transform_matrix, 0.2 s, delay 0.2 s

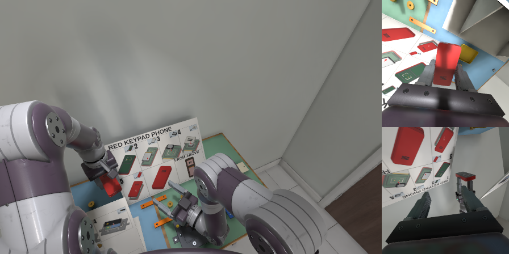R 339 101 189, 57 82 1, -82 57 0, 75. L 371 306 223, -1 2 -100, -65 76 2, 48. Base. Camera 24 2 831, 72 0 -69, 0 -100 0
right matrix: 0.003 -0.822 0.569 0.339 0.007 0.569 0.822 0.101 -1.000 0.001 0.008 0.189; gripper: 0.075
left matrix: -0.758 -0.652 -0.006 0.371 -0.652 0.758 0.020 0.306 -0.009 0.019 -1.000 0.223; gripper: 0.048
base: 0.000 0.000 0.000

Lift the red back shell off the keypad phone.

right matrix: 0.003 -0.823 0.569 0.339 0.006 0.569 0.823 0.101 -1.000 0.001 0.007 0.189
left matrix: -0.624 -0.781 -0.010 0.385 -0.781 0.624 0.012 0.214 -0.003 0.015 -1.000 0.232; gripper: 0.038
